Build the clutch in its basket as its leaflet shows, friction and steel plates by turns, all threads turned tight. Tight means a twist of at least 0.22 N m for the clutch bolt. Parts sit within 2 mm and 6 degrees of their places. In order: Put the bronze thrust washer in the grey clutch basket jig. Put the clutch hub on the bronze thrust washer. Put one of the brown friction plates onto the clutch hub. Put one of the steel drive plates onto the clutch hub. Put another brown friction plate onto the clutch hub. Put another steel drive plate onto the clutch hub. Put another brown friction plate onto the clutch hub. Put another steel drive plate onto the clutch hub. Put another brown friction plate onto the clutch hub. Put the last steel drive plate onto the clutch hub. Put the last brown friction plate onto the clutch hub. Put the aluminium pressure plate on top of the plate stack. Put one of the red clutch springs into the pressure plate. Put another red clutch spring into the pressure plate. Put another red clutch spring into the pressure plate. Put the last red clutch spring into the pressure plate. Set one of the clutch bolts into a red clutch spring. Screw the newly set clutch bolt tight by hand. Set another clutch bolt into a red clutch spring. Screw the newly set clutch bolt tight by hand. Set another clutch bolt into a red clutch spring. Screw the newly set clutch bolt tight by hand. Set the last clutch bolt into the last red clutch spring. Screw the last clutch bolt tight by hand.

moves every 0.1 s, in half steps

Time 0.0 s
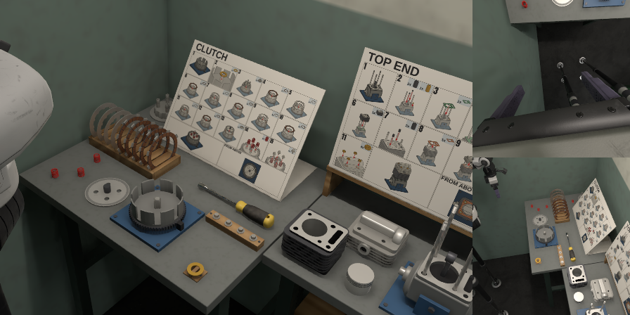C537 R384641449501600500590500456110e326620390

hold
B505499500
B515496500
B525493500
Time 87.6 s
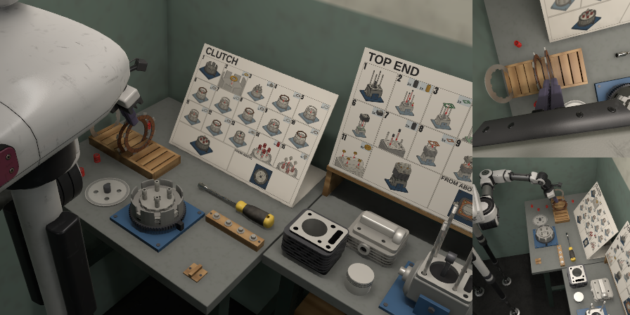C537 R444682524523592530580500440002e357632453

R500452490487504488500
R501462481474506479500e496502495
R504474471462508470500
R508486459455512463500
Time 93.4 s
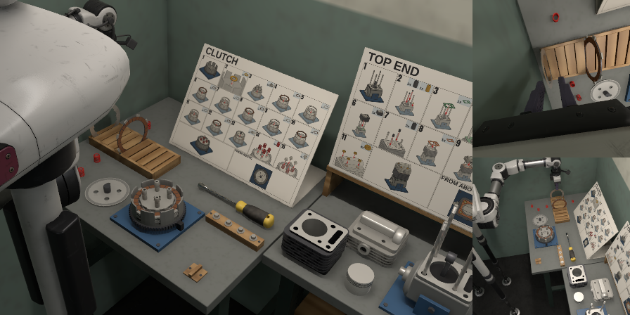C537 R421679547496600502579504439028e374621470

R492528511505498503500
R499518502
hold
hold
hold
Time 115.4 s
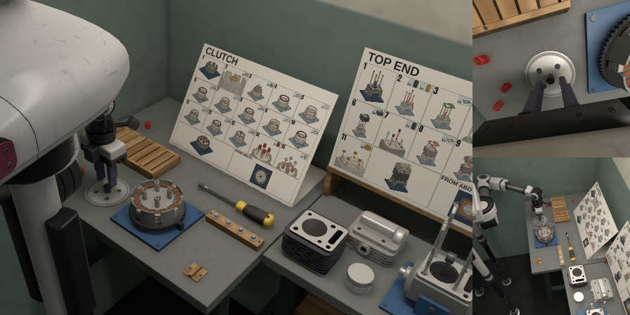C537 R432705489500600500580500440032e353639446

R497516500
R497526500500498500500
R497532500
R499526502
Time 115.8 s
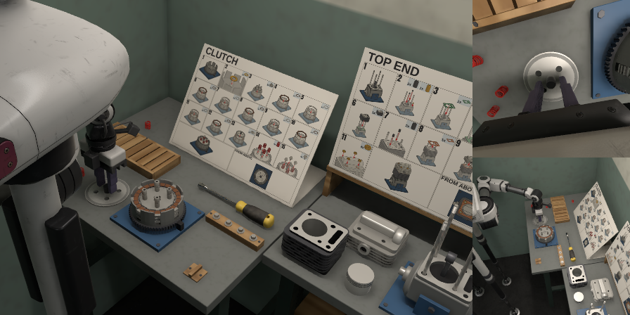C537 R432710490500600500580500440032e353642446

R499516502
R500508500
hold
hold
R500500500500500500468
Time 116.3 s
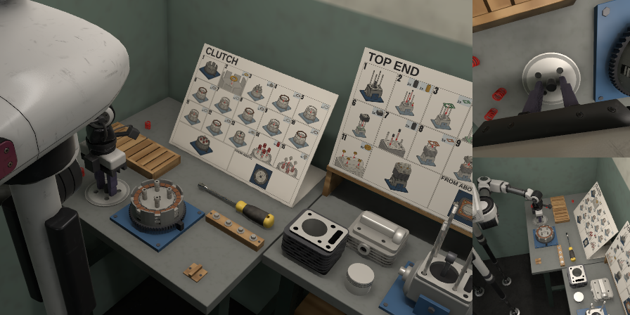C537 R432712490500600500580500440032e353643446

hold
hold
hold
hold
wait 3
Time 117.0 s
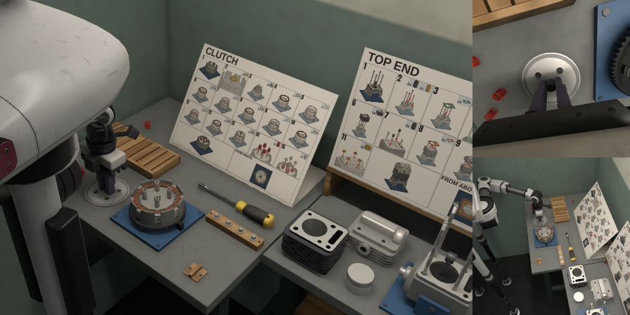C537 R432712490500600500580500440017e353643446

R500488500
R500474500
R501448498
R505428496e498458506
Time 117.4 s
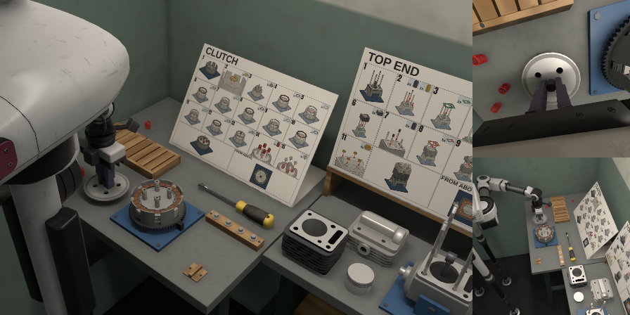C537 R432707489500600500580500440017e353641446

R521414488
R539418476
R564432462
R582446451
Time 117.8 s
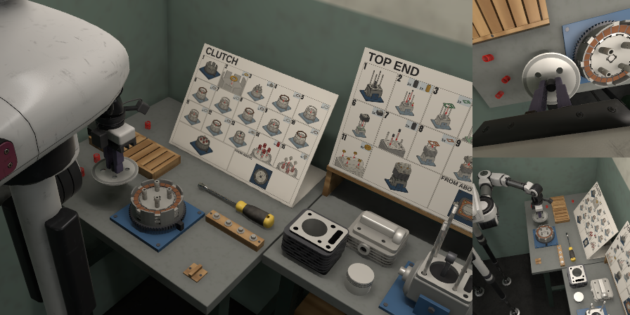C537 R441689484500600500580500441017e356633451

R595456443500502500500e557476575
R596464441
R588476445
R575492453498502499500
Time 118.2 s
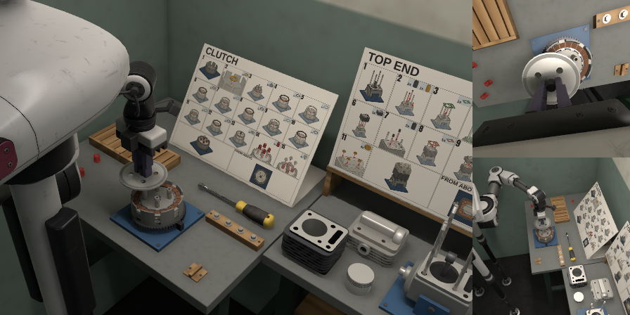C537 R460683473500600500580500440017e369628466

R555512468e550496543
R533526482e533506526
R513526492
R502518497
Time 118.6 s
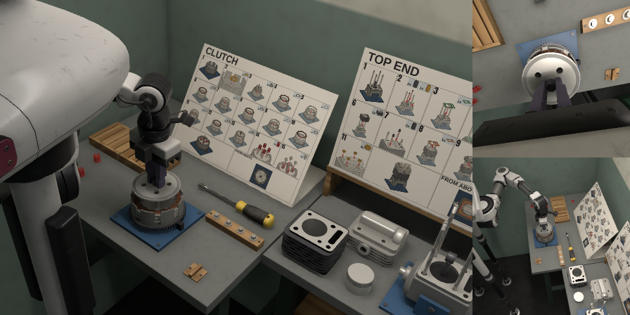C537 R466687469500600500579500439017e376629472

R500510500
R500502500
hold
hold
R500504500
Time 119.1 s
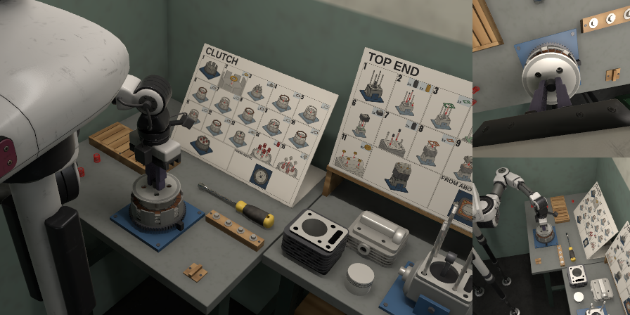C537 R466688469500600500579500439017e376630472

R500510500
R500520500
R500524500
R500522500
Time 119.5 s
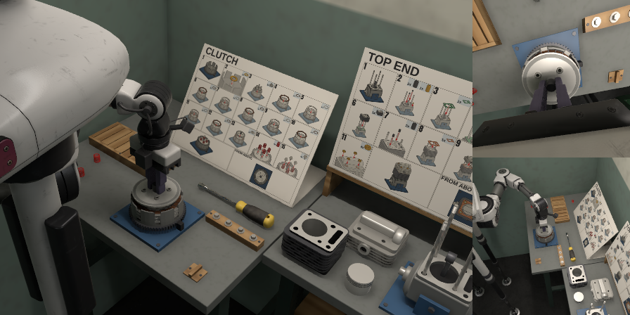C537 R466691469500600500579500439017e376632472

R502516501
hold
hold
R500502500
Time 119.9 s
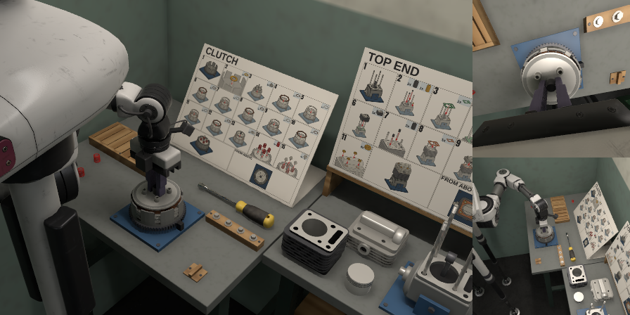C537 R466693469500600500579500439017e376633472

R500498500
R502496501
hold
R501500498
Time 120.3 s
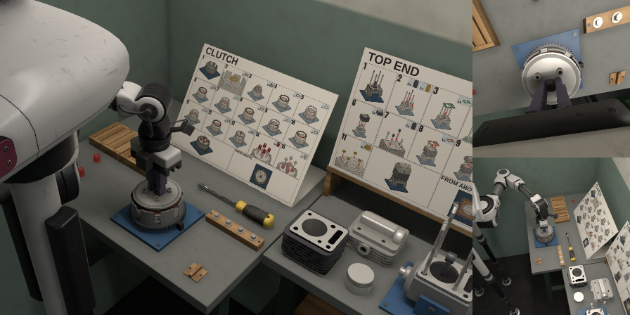C537 R466692469500600500579500439017e376633472

R501504498
R500506500
R500506500
hold
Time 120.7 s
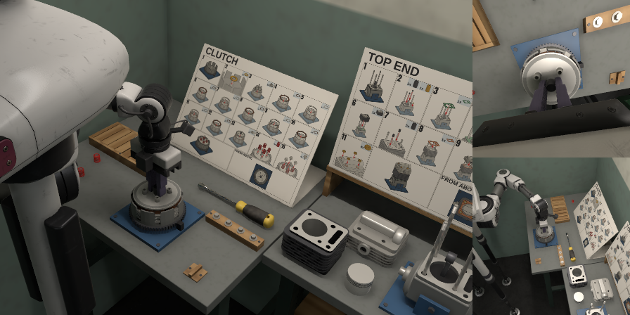C537 R466693469500600500579500439017e376633472

hold
R500502500
R500498500
R499496502
hold
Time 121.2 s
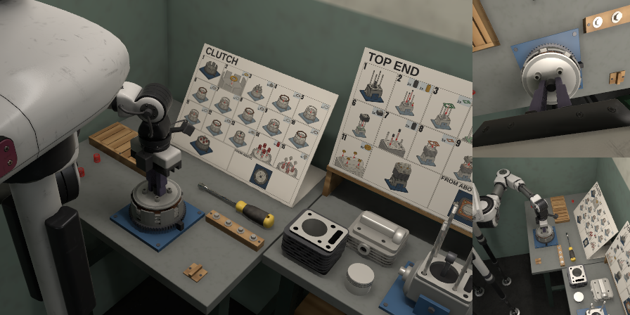C537 R466692469500600500579500439017e376633472

R499500502
R500504500
R500506500
R500506500
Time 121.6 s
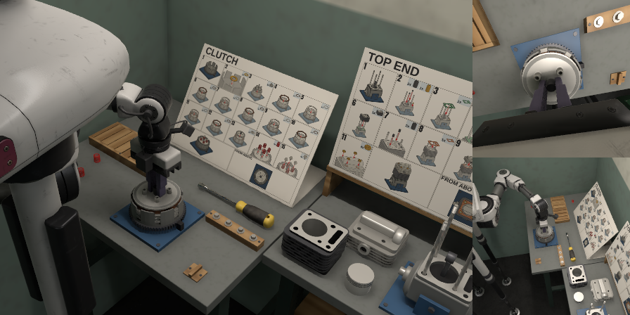C537 R466693469500600500579500439017e376633472

R500504500
hold
hold
R500502500
R500508500
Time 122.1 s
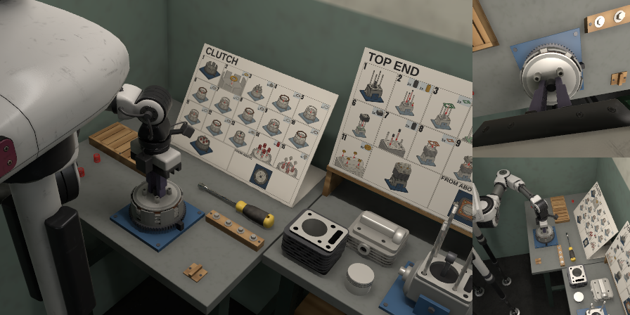C537 R466694469500600500579500439017e376634472

R500510500
R500508500
R500504500
R500502500
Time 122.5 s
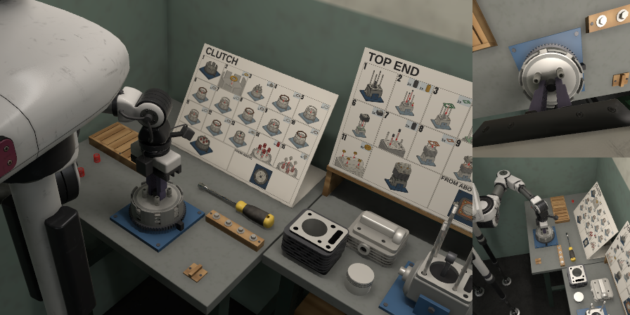C537 R466696469500600500579500439017e376635472

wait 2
R500500500502498501510
R500500500502498501504
R500500500500500500500
hold
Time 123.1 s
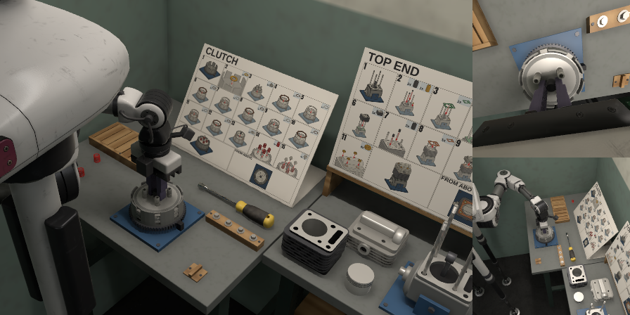C537 R466696469500600500580500440017e376635472

hold
hold
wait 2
R500488500e502488501
R499476502e497478500
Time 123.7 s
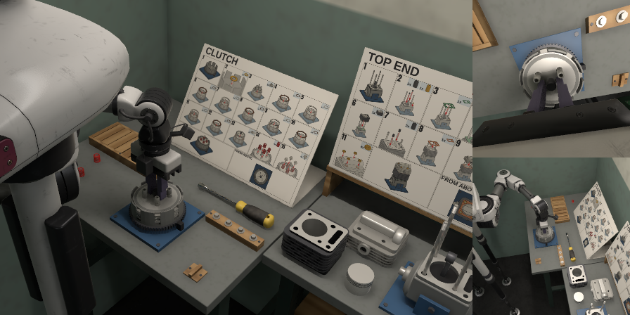C537 R466694469500600500580500440021e376634472

R491462506
R479456512500502500509
R457464529500506500500
R438484542500510500500
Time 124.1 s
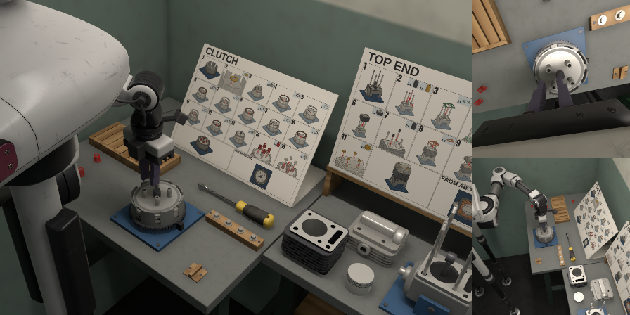C537 R460687473500600500578500437021e372630469

R419506555500512500500
R407522564500514500500
R401528567500514500500e438506426
R399528568500514500500
